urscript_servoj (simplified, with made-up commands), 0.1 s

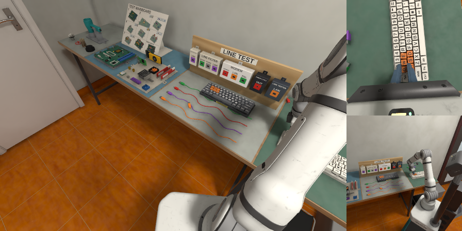R joints 34 30 108 -31 47 113, 433 -352 50, -21 -30 -93, -82 57 0, 15. Torso joints 409. Base. Camera 1 157 635, 65 6 -76, 9 -100 0
servoj([0.5953, 0.5171, 1.8899, -0.5346, 0.8129, 1.9740])
rq_move(221)
set_torso([0.409])
set_base([0.000, 0.000, 0.0000])

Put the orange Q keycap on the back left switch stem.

rq_move(186)
set_base([0.000, 0.000, -0.0001])
